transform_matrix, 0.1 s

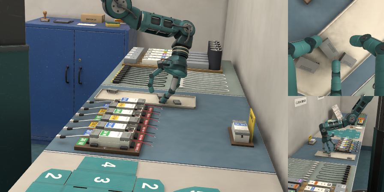R 411 -123 37, -27 27 -92, 28 94 19, 56, tips 0 -37 152, 31 18 152, -31 18 153. Base. Camera -401 -1351 462, 49 82 -28, 86 -50 5
matrix: -0.921 0.279 -0.273 0.411 0.206 0.942 0.266 -0.123 0.331 0.189 -0.925 0.037; gripper: 0.056; thumb: 0.000 -0.037 0.152; index: 0.031 0.018 0.152; middle: -0.031 0.018 0.153
base: 0.000 0.000 0.000

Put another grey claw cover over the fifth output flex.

matrix: -0.921 0.278 -0.272 0.416 0.205 0.942 0.265 -0.117 0.330 0.188 -0.925 0.035; thumb: 0.000 -0.036 0.152; middle: -0.031 0.018 0.152
